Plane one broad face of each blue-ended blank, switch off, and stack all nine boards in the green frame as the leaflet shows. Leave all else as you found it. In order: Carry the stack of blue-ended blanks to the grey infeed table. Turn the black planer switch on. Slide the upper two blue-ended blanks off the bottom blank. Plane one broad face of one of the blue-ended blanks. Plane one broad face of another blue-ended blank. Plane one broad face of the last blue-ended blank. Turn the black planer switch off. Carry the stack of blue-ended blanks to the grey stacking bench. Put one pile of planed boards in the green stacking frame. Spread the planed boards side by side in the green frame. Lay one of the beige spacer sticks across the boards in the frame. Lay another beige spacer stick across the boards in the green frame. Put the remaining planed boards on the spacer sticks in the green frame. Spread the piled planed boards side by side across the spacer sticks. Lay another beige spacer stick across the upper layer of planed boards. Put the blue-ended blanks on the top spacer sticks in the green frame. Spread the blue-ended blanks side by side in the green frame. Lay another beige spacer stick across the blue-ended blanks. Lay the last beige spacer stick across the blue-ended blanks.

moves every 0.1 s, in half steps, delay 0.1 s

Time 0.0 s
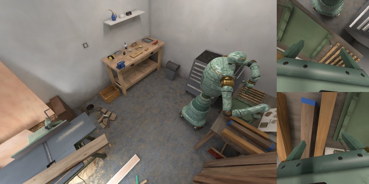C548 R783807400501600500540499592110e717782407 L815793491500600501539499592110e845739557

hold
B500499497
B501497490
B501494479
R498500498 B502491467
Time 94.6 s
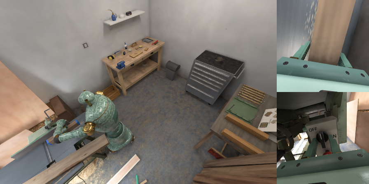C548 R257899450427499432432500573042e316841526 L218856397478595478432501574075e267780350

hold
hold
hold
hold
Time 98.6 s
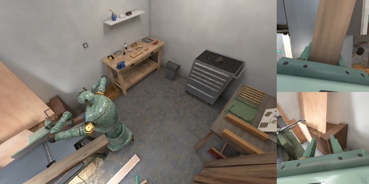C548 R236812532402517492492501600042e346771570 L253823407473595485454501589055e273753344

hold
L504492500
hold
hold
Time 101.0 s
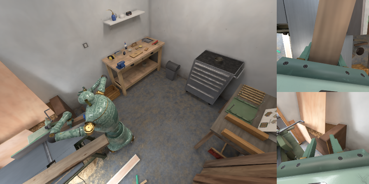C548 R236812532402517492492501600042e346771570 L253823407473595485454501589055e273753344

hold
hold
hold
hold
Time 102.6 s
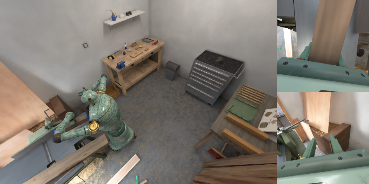C548 R237812527403517484484501599042e344771574 L264823404475595483447501585055e290753342

B458472551
B455470554
B454469557
B453467559
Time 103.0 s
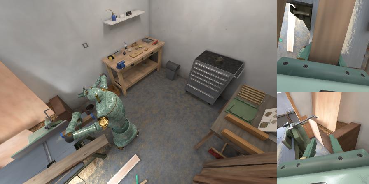C548 R242812518407517469468501595042e339771583 L289823401478595479434501575055e329753345

B453468558
B454469557
B456470555
B459472551
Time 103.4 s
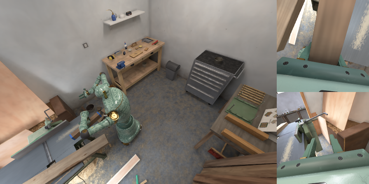C548 R249811510413516453453501588042e333771590 L315823402481595476422501563055e363753354

B462475546
B466478541
B472481535
B477485528
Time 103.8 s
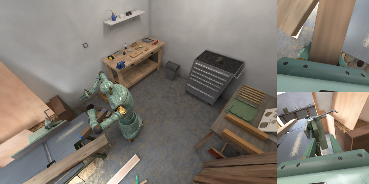C548 R254811504420516443442501581042e329771594 L334823406485595473415501552055e386753363

B483489520
B490494512
hold
B499502502
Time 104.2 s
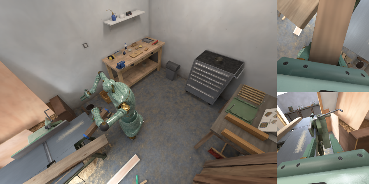C548 R257811502423516438438501578042e327771595 L342823408486595473412501548055e394753367

B499504502
B497507505
B496510507
B494513509
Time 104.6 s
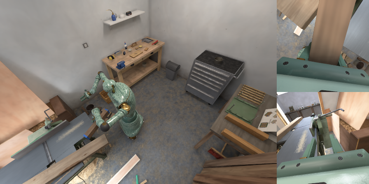C548 R258812499424517438437501578042e328771593 L344823406487595472412501547055e398753365

B493516510
B492519512
B491521514
B490523516
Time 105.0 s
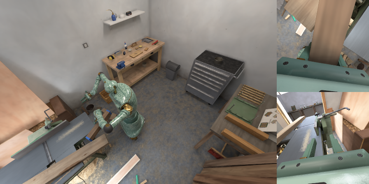C548 R265812490426517435435501576042e331771585 L353823399487595472410501544055e409753360

B489526518
B488529520
B487531521
B486534523
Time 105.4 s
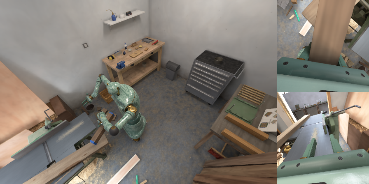C548 R273812477429517432431501573042e335771576 L366823391489595472408501540055e422753355

B484536524
B483538526
B482540527
B482542529
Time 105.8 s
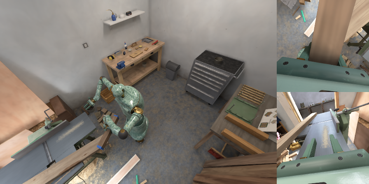C548 R291811456434516427426501567042e346771557 L390823377491595471405501532055e451753344

B481545530
B480546531
B478548533
B478549534
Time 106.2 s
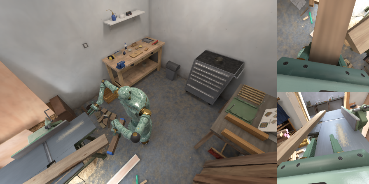C548 R309812436440517422421501561042e354771544 L413823365493595470403501525055e474753338

B477551535
B477553536
B476554537
B475555537
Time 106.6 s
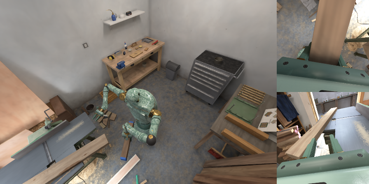C548 R334812413448517416415501553042e369771525 L446823353496595470401501515055e509753332

B475556538
B475557539
B474558540
B473559540
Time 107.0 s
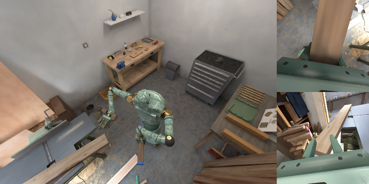C548 R370812388459517410409501542042e393771501 L488823342500595469400501503055e558753330

B473559540
B473560541
B473561542
B472561542
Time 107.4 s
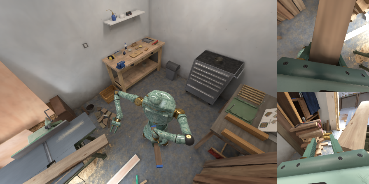C548 R406812369470517406405501531042e416771483 L528823337504595470400501491055e600753333

B472561541
B473561541
B473561541
L500492502 B473560542
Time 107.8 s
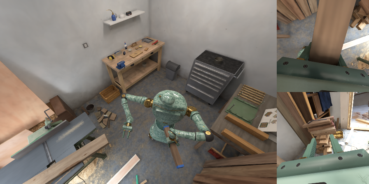C548 R440812355480516403402501521042e434771472 L565823337507595470402501481055e631753339

B473559541
B473559541
B473559540
B474558539
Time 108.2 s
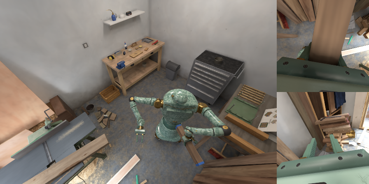C548 R484812343493517402400501507042e466771457 L611823341511595471405501468055e681753354

B475557538
B475556538
B475555538
B476554537
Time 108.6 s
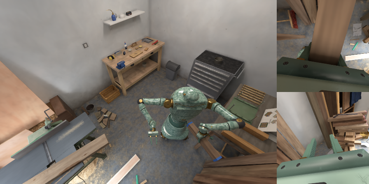C548 R523812337504517401400501496042e492771448 L648823350514595473410501457055e717753370

B477552535
B477551535
B478549534
B479547532
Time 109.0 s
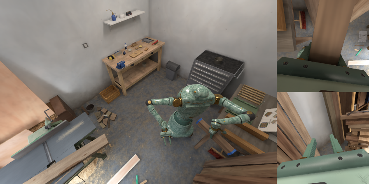C548 R558812336514517402401501486042e516771444 L682823362517595474414501448055e747753389

B480546531
B481544530
B482542529
B483539527
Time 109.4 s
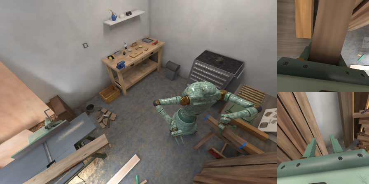C548 R589812338523517404403501477042e537771441 L710823375519595476419501441055e772753407

B484537525
B484535524
B485533522
B487531521
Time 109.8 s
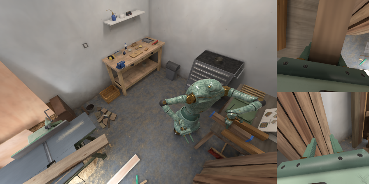C548 R614812342530517406405501470042e554771441 L732823387520595477424501435055e791753423

B488528519
B489526517
B490523515
B492521514
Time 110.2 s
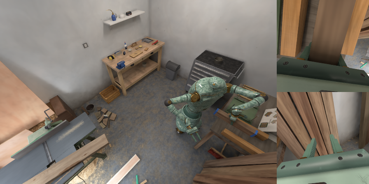C548 R630812345534517407406501466042e563771441 L746823396521595478427501432055e801753433

B493517512
B494515510
B495512508
B496509506
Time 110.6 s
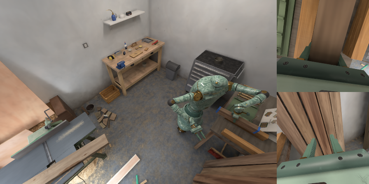C548 R642812348537517409407501462042e572771442 L756823403522595479430501429055e810753442

B497506505
B498504503
hold
hold
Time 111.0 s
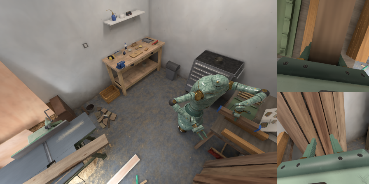C548 R647812350539517409408501461042e575771442 L760823406523595479431501428055e813753446

hold
R504502500506500501532 L501494484
R512504497512502505500 L503496462500502500500
R519510492521502508500 L504500429500504500500
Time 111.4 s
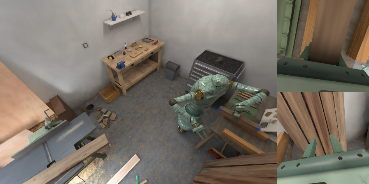C548 R647812349539518410408501461054e575771442 L760823405523595479430501428055e813754445

R525514490527502512500 L506504405498504498500
R531516489533502511500 L506508401496504498500
R531518491535502511500 L505516415496504498500
R532516493535500513500 L504542448
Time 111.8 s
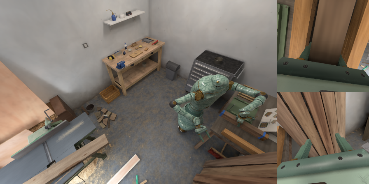C548 R653815347535540415407502463074e578777435 L761826385522595479427501431055e808762439

R532516493535500513500 L502570476
R532516495535500513500 L497582494498500500500
R532516495533500511500 L498578502
R524512498527500510500 L498556504
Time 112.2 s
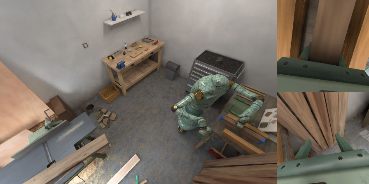C548 R659818345530560426407502464074e582786427 L762840380522595478427501432055e806771436

R516506501519500506500 L498536504
R506502501 L498516502
R502500502 L496506504
L498496504
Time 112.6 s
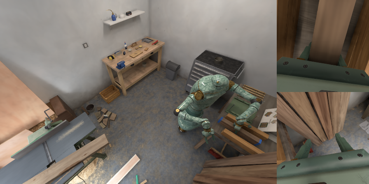C548 R663820344527571435407503464074e588791420 L762850380522595478427501432055e806778436

hold
hold
L498492502
R498498504502500500500 L498498502500500500513
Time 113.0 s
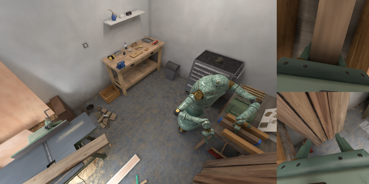C548 R663820344527571435407503464074e588791420 L762851380522595478427501432055e806779436

R505500514506502503500
R512500523512502505500 L500498502
R524502540521500508500
R533504553529500512500 L500498502
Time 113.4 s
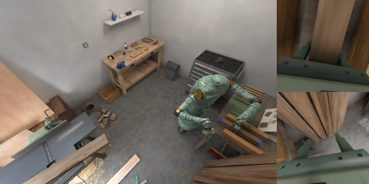C548 R664820347525575439406503465074e589791419 L762850380522595478427501432068e806778436

R538504563533502513500 L500478502
R538504565535502515500 L500454502
R538502565535502515500 L502420504
R538502565535502513500 L505396510
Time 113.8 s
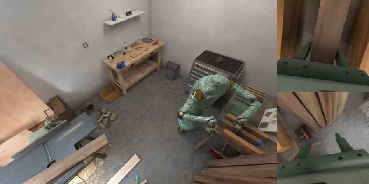C548 R672822360517589458406502466074e596792410 L762844380522595478427501432068e806776436

R538502565535502513500 L514388527500504500500
R536502565535502513500 L526396546500506498500
R538500565535502513500 L540406563498508498500
R536498563535502513500 L544416570498510498478
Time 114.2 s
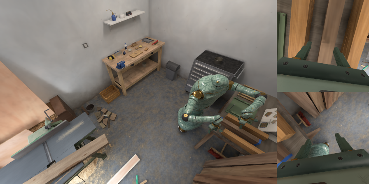C548 R680822375506599484405501468074e609787400 L767820388521595476424500435068e814759444

R528498550527500512500 L547420576500510498500
R519498534519500506500 L547422574500510498500
R508500519510500503500 L537436561500508498500
L526456542500506498500
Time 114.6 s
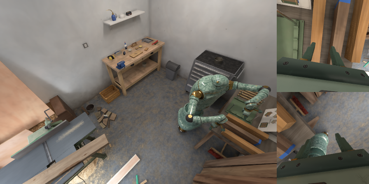C548 R685822383501600499405500468074e615784396 L776805402520594473420500440046e825751459

R500500500 L512478523
hold
hold
hold
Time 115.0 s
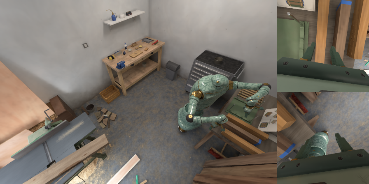C548 R685822382500600499405500468074e615783396 L777802405520594473419501441046e826749462

B500501501
B499505508
B498514522
B496524539
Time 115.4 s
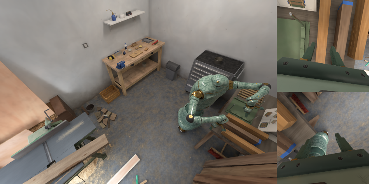C548 R689823383501600500406501466074e620784395 L781802408521594474421501439046e829749466

B494533553
B492539563
B491544570
B491546574
